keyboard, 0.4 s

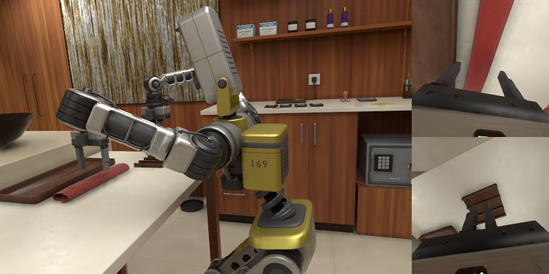R -209 243 1239, 0 100 0, 89 0 -45, 16. L -386 279 990, 0 100 0, 94 0 -34, 85. Base. Camera 341, -1 20 98, 100 7 0

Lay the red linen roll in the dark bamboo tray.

L> d2 f32 w1 e1
